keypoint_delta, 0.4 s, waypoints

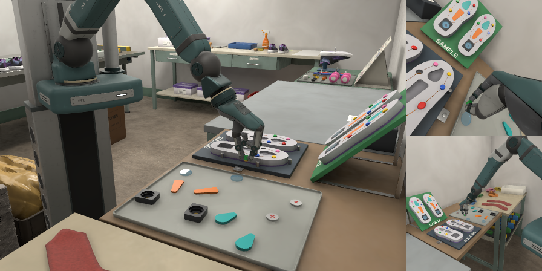R 109 325 769, 0 100 0, 84 0 -55, 1, tips 15 35 124, 16 57 126, 6 44 67. Camera 388, 0 34 94, 100 0 0

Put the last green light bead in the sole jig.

R550501591503500496498500506t500506498i501493498m500500500
